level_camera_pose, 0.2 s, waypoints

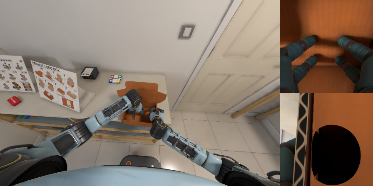R 114 603 311, 11 63 77, -99 2 13, 7, tips 19 -11 128, 19 12 127, -19 11 129, -19 -11 129. L -27 627 319, 2 99 11, -99 0 12, 32, tips 18 24 131, 19 -24 131, -19 -23 131, -19 23 131. Base. Head 4 52. Camera 1447, 0 78 62, 100 0 0
R528651328511563577401502513007t500500500i500500500m500500500r500500500 L493657330502599511401500512032t500500500i500500500m500500500r500500500 B500500500 E500500

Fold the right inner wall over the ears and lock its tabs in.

R528653327512554583401501514005t500502499m500493498r500506498 L493659330502599512401500512046t500506502i500493502 E501499
